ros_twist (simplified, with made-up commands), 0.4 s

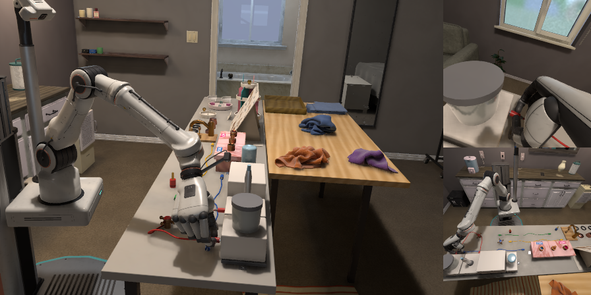R 629 -466 44, 34 -9 -93, -24 -97 0, 0, tips 24 49 154, 26 77 157, 9 64 89, -15 61 79, -31 59 72. Base. Camera 547 -1403 672, 9 94 -34, 100 -8 4

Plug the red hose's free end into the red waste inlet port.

twist: {linear: {x: 0.015, y: -0.004, z: 0.004}, angular: {x: 0.01, y: 0.00, z: -0.14}}
gripper: {position: 0.000}
thumb: {thumb_x: 0.000, thumb_y: 0.000, thumb_z: 0.000}
index: {index_x: 0.000, index_y: 0.000, index_z: 0.000}
middle: {middle_x: 0.000, middle_y: 0.000, middle_z: 0.000}
ring: {ring_x: 0.000, ring_y: 0.000, ring_z: 0.000}
little: {little_x: 0.000, little_y: 0.000, little_z: 0.000}
cmd_vel: {linear: {x: 0.000, y: 0.000}, angular: {z: 0.000}}
